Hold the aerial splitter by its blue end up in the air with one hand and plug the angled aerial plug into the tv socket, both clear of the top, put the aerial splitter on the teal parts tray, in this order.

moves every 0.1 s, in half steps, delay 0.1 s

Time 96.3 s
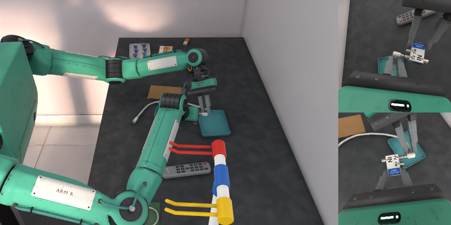C540 R520706481531580552594483470034e471683367 L535705487517578440408535520011e441690545

L488500503
L483500504
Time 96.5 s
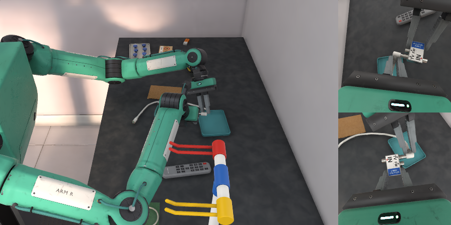C540 R519706481531580552594483470034e471683367 L535705488517578440409535520011e440691546

L476502505
L472502505
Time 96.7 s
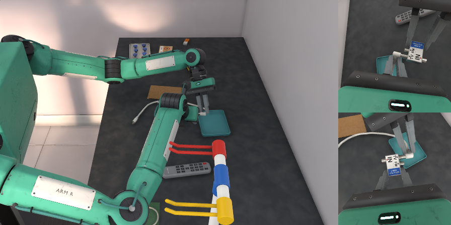C540 R519706481530580553594483471034e471683367 L533705488518578440409535519011e439692547

L469504506e485504520
L467504506e486502518
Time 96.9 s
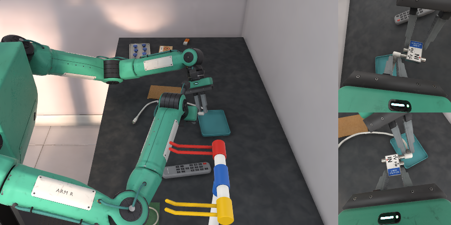C540 R518707482529580553595484473034e471683367 L531705489519578440409536518011e437692549

R514496493499508497500 L472504503
hold
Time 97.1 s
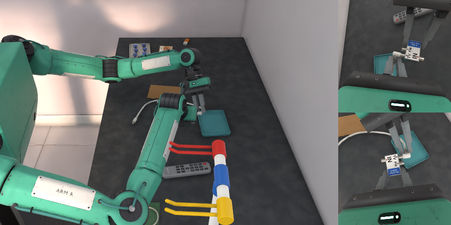C540 R517707482528580553595484474034e471683367 L530705490519578440409536518011e436693550

L492502494
L504498491
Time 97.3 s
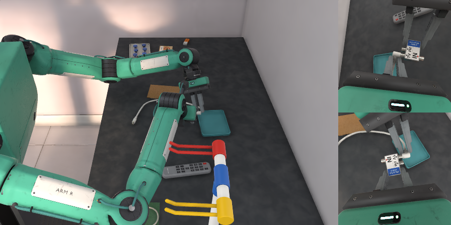C540 R517707482528580553595484474034e471683367 L530705490520577440409537517011e436693550

L512496488
L514496488
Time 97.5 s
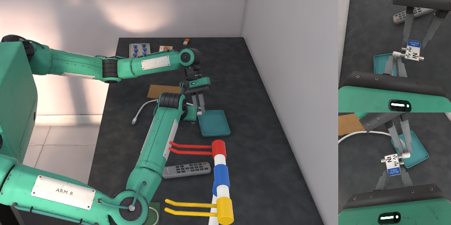C540 R518707481529580552595483472034e471683367 L531705489518578440408536519011e438692548

L510496491
L507496494
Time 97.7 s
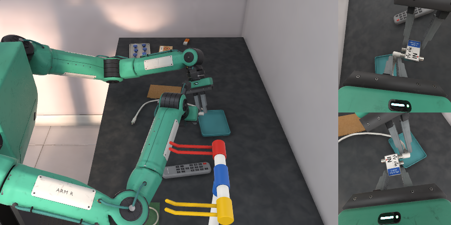C540 R520707481531580551594483470034e471683367 L533705488517578440408535520011e439691547

hold
hold
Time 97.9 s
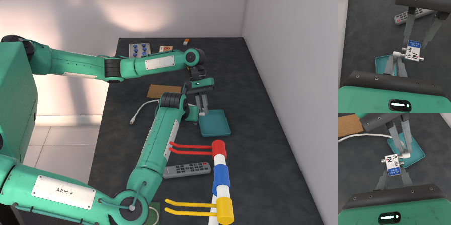C540 R520706481532580551593483469034e471683367 L533705488516578440408535520011e439690547

hold
L497496497
